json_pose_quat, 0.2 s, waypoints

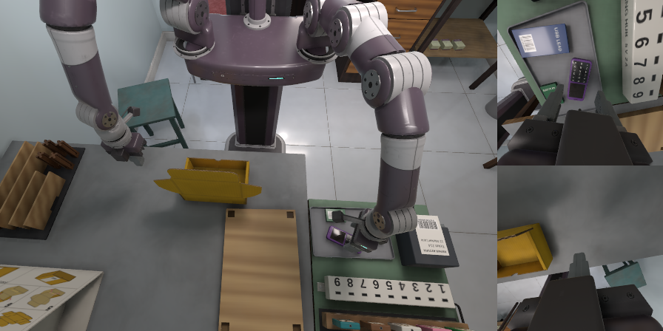R 394 -338 154, 0 -1 -100, -1 -100 1, 0. L 567 319 79, 0 -1 -100, 92 -40 1, 61. Base. Camera 713 34 799, -45 -4 -89, -7 100 -1
{"right": {"position": [0.394, -0.338, 0.154], "rotation": [0.003, 1.000, -0.005, 0.002], "gripper": 0.000}, "left": {"position": [0.567, 0.319, 0.079], "rotation": [0.004, 0.837, 0.547, 0.000], "gripper": 0.061}, "base": [0.000, 0.000, 0.000]}

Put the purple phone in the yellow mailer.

{"right": {"position": [0.394, -0.337, 0.154], "rotation": [0.003, 1.000, -0.005, 0.005]}, "left": {"position": [0.564, 0.317, 0.028], "rotation": [0.004, 0.840, 0.542, 0.001]}}
